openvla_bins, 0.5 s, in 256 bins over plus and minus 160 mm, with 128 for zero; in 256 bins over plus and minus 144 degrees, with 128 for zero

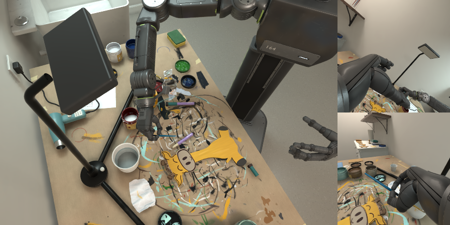R -35 85 810, 47 71 52, -44 70 -56, 0, tips 14 31 90, 16 44 92, 5 38 54, -9 35 48, -18 35 44. L 334 51 589, -83 -46 32, 56 -64 52, 81, tips 13 10 103, 18 -89 104, 3 -89 105, -11 -90 102, -24 -88 86. Camera 917, 4 -49 -87

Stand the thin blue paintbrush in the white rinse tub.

85 169 95 124 148 134 1 129 129 128 128 128 128 128 128 128 128 128 128 128 128 128 128 128 128 128 128 128 255 128 128 128 128 128 128 128 128 128 128 128 128 128 128 128
